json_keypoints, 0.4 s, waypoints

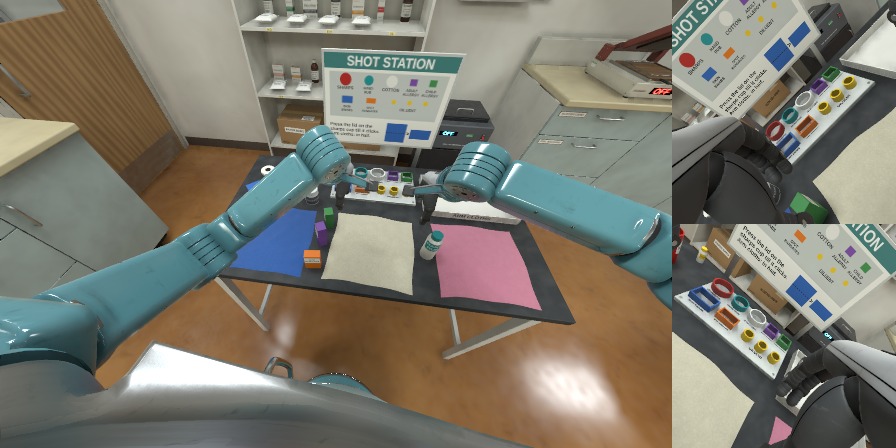R 533 -108 203, 0 0 -100, 100 2 0, 52, tips 15 14 124, 21 80 125, 4 80 125. L 530 92 203, 0 0 -100, -100 -2 0, 43, tips 15 -20 124, 21 -78 125, 4 -78 125. Base. Camera 125 17 608, 61 14 -78, 22 -98 0
{"right": {"points": [533.3, -108.3, 323.4, 497.6, -109.0, 203.4, 569.2, -107.7, 203.4], "thumb": [15.2, 13.7, 124.3], "index": [20.6, 80.3, 125.4], "middle": [4.3, 80.3, 125.3]}, "left": {"points": [529.8, 91.7, 322.6, 498.8, 90.9, 202.5, 561.6, 92.2, 202.7], "thumb": [15.4, -20.3, 123.8], "index": [20.7, -78.2, 125.3], "middle": [4.4, -78.0, 125.0]}, "base": [0.0, 0.0, 0.000]}

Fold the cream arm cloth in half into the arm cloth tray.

{"right": {"points": [533.4, -108.3, 317.2, 497.5, -109.0, 197.2, 569.5, -107.6, 197.2], "thumb": [15.3, 13.2, 124.3], "index": [20.6, 80.5, 125.4], "middle": [4.3, 80.5, 125.4]}, "left": {"points": [529.9, 91.9, 316.7, 494.1, 91.0, 196.6, 566.4, 92.5, 196.8], "thumb": [15.4, -12.8, 124.2], "index": [20.7, -79.9, 125.8], "middle": [4.4, -80.8, 125.4]}}
